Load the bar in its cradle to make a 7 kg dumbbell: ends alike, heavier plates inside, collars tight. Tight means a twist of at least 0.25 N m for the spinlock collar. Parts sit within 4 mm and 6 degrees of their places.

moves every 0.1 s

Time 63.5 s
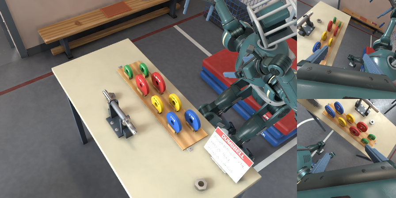C550 R558701553474587459404477513110e589702630 L588699462456563564576488564110e657723413

hold
B502499501
B506495503
B512490505
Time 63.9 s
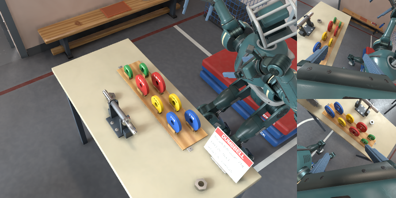C550 R556701552474587459404477513110e587702630 L587699462456563564576488564110e656723413

B518484508
B523480511
B528476513
B533472515
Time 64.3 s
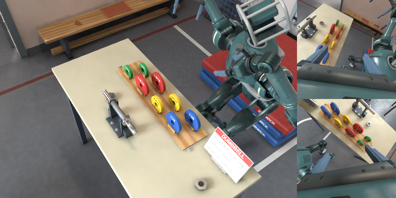C550 R543701554475587458403477510110e573702632 L577699464454563562574488567110e649723417

B537469517
B541466518
B543464519
B544463520
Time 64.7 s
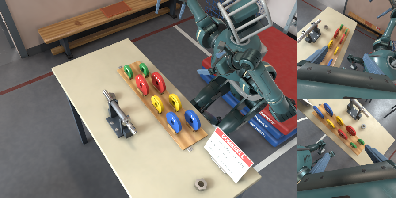C550 R521701555477587457403477504110e548702634 L559699467450563560570488570110e634723424

B545463521
B545463521
B543464520
B541466519
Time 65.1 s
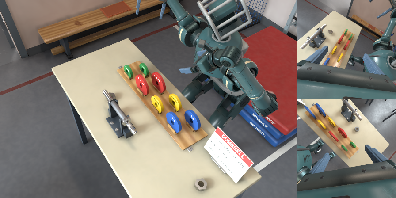C550 R497701554480587456403477499110e519702635 L541699469447563557566488575110e618723431

B539468517
B536470516
B531474514
B526478512
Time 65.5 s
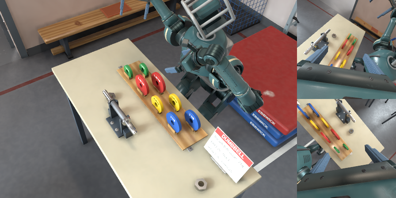C550 R479701553482587455403477494110e496702635 L526699470445563554562488577110e605723435

B521482510
B515487507
B509492504
hold
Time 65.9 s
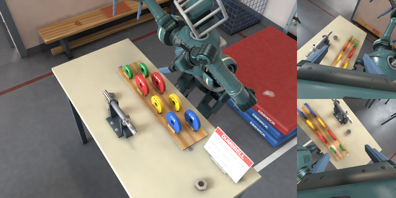C550 R472701552483588455403477492110e485702634 L521699470444563553561488579110e599723437

hold
L500501501500500500460
L497508505498501499460
L492517510496502498460
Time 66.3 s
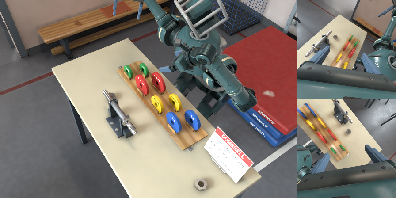C550 R472701552483587455403477492110e485702634 L521700471444564553561489578100e599723437

L487527517494504497460
L483535523492505496460
L481541526490506495463
L481543527489507494500
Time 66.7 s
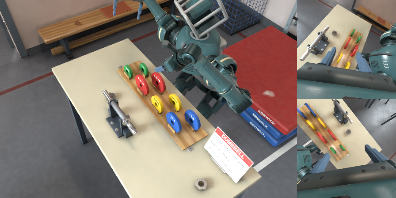C550 R472701552483587455403477492110e485702634 L513716481453574548567495574059e594724437

L481543527490508494500e480496503
L481542527490508494500
L481541527490507495500
L481541527491507495500
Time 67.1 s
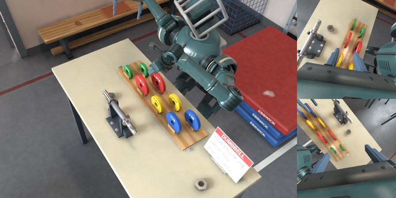C550 R472701552483587455403477492110e485702634 L506732491463583541574499568045e584722438

L480543527491508494500
L480542526491508494500
L481540526491508494500
L483536524492507494500e467497514
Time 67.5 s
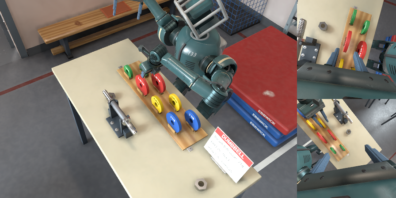C550 R472701552483587455403477492110e485702634 L497750503475591533581501559045e569722443

L487528519494505496500e474497513
L491519512497503497500e482500509
L496510506499502499500
hold
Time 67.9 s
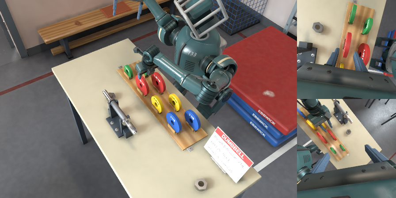C550 R472701552483587455403477492110e485702634 L493759509482594529584500554045e560722447

L500500500500500500500
hold
L500500500
L500501501
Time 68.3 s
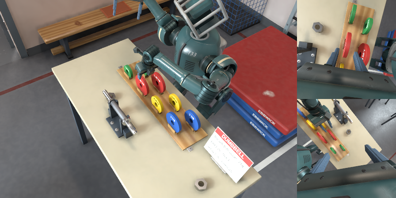C550 R472701552483587455403477492110e485702634 L493759509482594529584500554045e560722447

L498508505
L496517510
L494525512500499500500
L494528511
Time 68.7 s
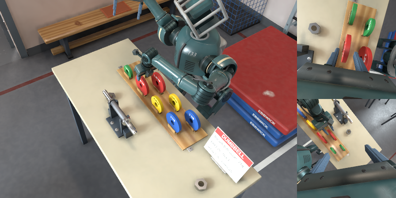C550 R472701552483587455403477492110e485702634 L492765512482594529584500554045e558724448

L495525509
L496518506
L498509503
hold
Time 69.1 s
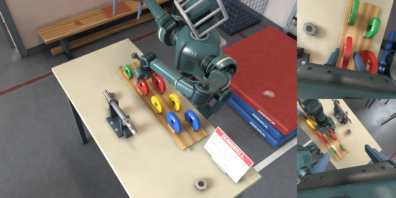C550 R472701552483587455403477492110e485702634 L490773515481594529584500555045e555726448

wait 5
L499500500
hold
hold
hold
L500500500500500500460
